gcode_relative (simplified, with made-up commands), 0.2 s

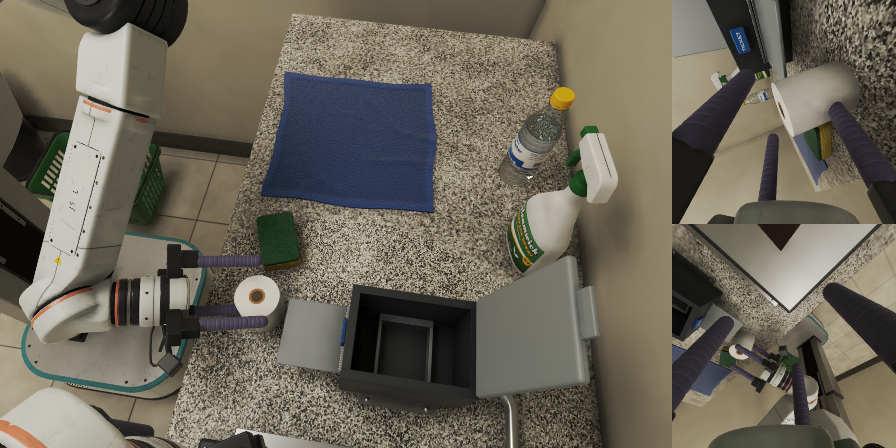R 608 -369 200, 0 0 -100, 0 -100 0, 116. L 585 -134 37, 90 29 -33, -31 -10 -95, 91. Camera 733 -330 677, -6 46 -88, 99 15 1

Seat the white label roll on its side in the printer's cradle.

T2 G91 G1 X0.0 Y0.0 Z0.0 A0.0 B0.0 C0.0 S62.7
